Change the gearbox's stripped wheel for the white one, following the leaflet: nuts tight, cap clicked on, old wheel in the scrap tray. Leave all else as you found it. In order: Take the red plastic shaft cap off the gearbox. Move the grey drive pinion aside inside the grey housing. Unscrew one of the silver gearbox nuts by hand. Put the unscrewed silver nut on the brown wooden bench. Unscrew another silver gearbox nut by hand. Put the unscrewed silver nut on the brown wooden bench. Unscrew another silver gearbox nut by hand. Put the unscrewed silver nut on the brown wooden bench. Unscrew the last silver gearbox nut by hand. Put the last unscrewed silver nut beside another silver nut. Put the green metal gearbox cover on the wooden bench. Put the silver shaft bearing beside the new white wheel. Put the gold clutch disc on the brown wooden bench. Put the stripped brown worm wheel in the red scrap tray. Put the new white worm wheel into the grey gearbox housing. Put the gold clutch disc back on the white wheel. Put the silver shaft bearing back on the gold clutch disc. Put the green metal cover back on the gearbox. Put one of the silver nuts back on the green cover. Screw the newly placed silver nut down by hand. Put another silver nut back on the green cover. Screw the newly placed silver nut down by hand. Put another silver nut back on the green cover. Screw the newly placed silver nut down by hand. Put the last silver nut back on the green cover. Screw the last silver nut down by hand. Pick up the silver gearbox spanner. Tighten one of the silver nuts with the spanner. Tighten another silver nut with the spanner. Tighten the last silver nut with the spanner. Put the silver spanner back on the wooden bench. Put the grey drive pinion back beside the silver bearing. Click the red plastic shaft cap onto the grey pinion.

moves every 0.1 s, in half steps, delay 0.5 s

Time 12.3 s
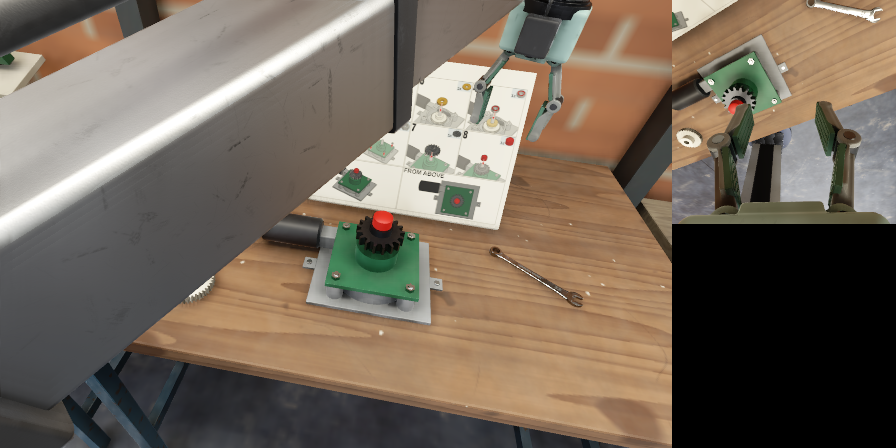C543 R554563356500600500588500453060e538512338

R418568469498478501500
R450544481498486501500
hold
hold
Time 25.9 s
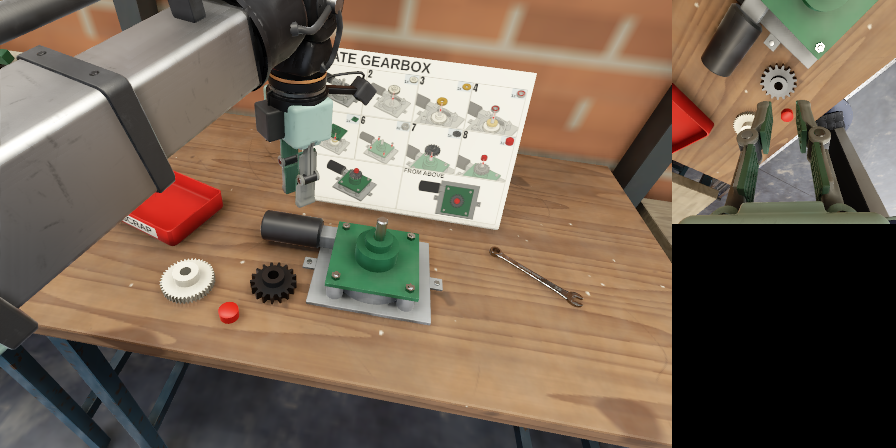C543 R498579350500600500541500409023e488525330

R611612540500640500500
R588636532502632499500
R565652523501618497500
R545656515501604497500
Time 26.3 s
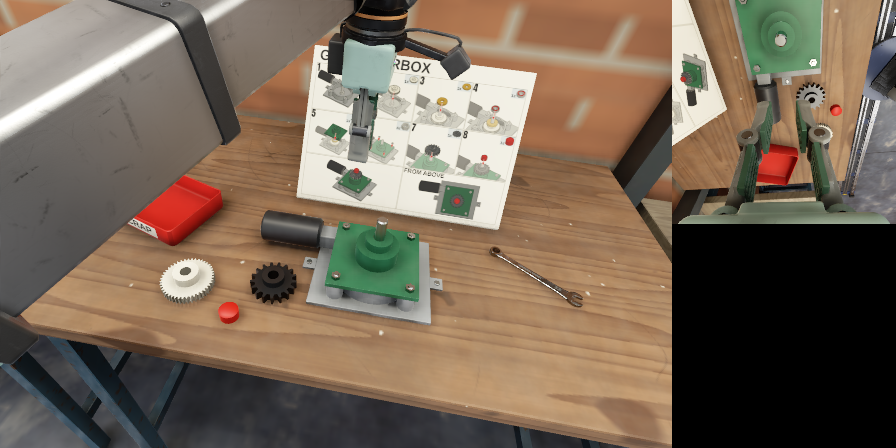C543 R523571359500600500449500414023e509520339

R526638509500584500500
R515612504500566500500
R506570501502542499500
hold
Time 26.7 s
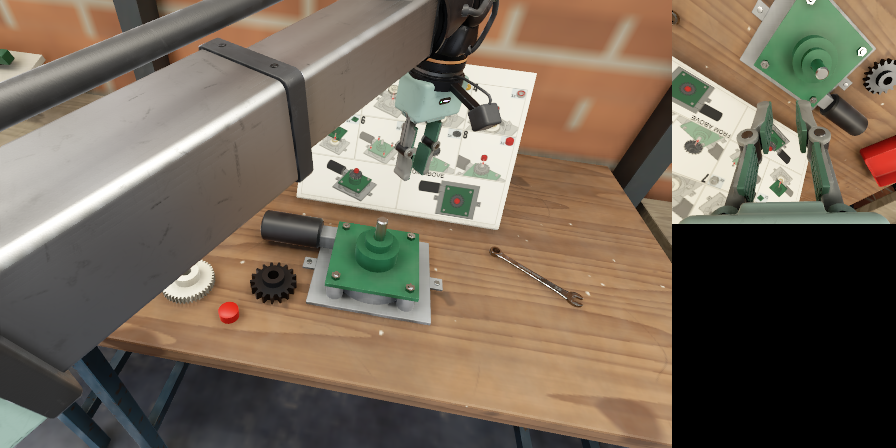C543 R539591365500600500404499471023e524536345

hold
hold
hold
hold
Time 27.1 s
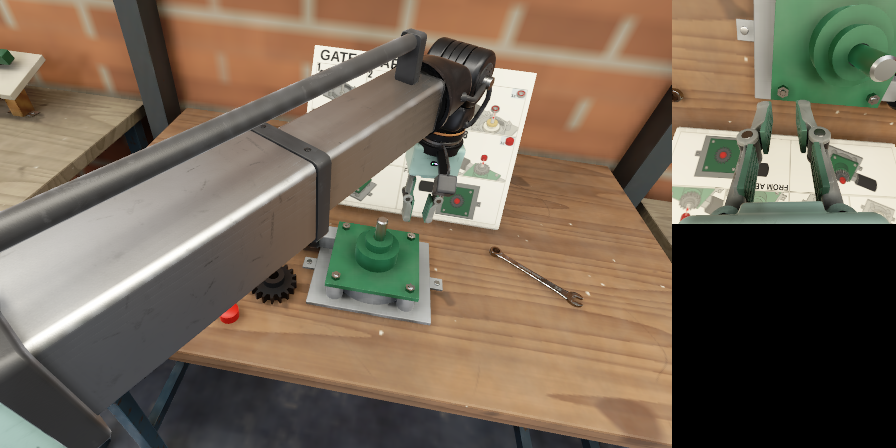C543 R543610366500600500401500512023e527554347

R500518500
R500534500
R500536500
R500526500
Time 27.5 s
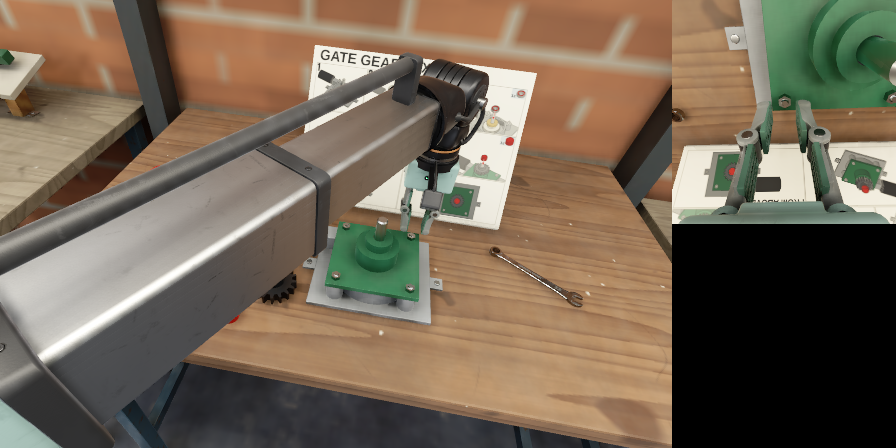C543 R543612366500600500401500515023e527555346

R500512500
R500506500500500500477
hold
hold
hold
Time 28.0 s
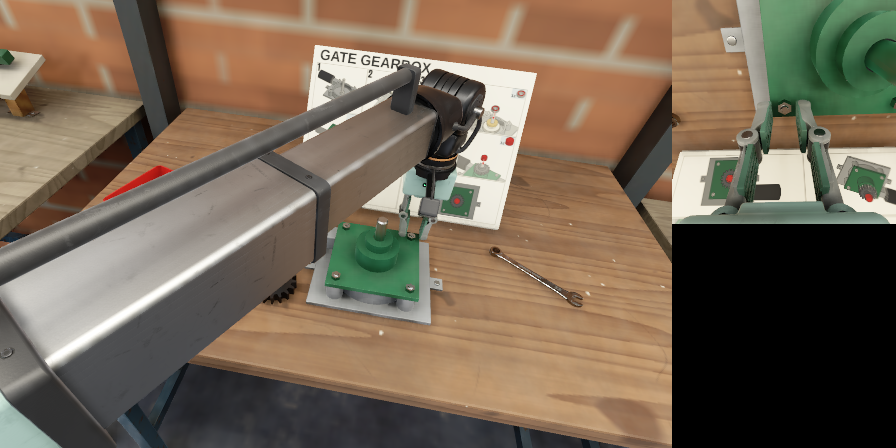C543 R543617366500600500401500515023e527559346

R500500500500492500500
R500500500500450500500
R500500500500402500500
R500500500500364500500
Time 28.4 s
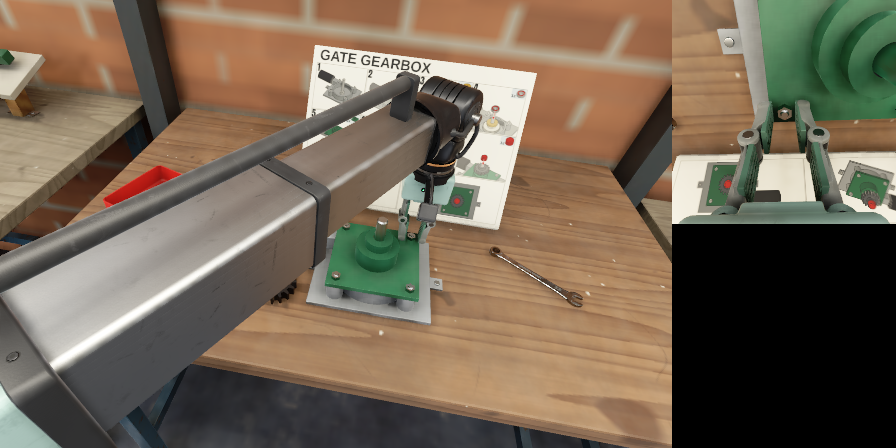C543 R542617366500600500401500515013e527560346

R500500500500348500500
R500500500500342500500
R500500500500340500500
R500500500500338500500
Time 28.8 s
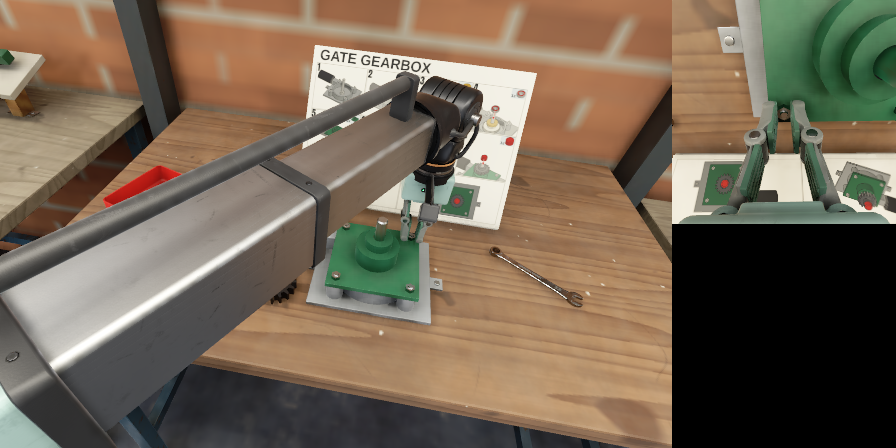C543 R542617366500600500400500502012e527560346

R500500500500338500500
R500500500500338500500
R500500500500338500500
R500500500500338500500
